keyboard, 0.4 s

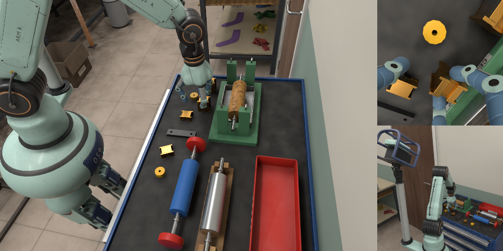R -30 572 632, 2 100 0, 97 -2 -24, 47, tips 0 -50 147, 20 10 148, -20 10 148. Base. Camera 1572, -9 74 67, 99 12 0

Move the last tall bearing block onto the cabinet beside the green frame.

> r1 w1 z4 thumb 0 -4 0 index 13 -2 2 middle -11 -2 2
